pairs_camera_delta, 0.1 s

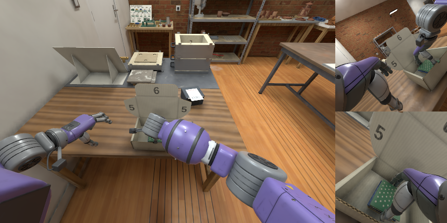R -52 110 637, -1 71 71, 5 -71 71, 80, tips 15 0 125, 24 95 126, 7 95 125, -11 43 56. L -260 80 508, 17 37 92, -36 89 -29, 80, tips 15 1 125, 24 -94 126, 7 -94 125, -10 -40 66. Base. Head 14 45. Camera 1309, 0 -71 -71

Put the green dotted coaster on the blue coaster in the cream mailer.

R: position x=+0 y=-1 z=+0 grip=+3 thumb thumb_x=+0 thumb_y=-2 thumb_z=+0 index index_x=+0 index_y=+2 index_z=+0 middle middle_x=+0 middle_y=+2 middle_z=+0 ring ring_x=+0 ring_y=+0 ring_z=+0 | L: position x=+0 y=+0 z=+0 grip=-8 thumb thumb_x=+0 thumb_y=-4 thumb_z=+0 index index_x=+0 index_y=+4 index_z=+0 middle middle_x=+0 middle_y=+5 middle_z=+0 ring ring_x=+0 ring_y=+0 ring_z=-1
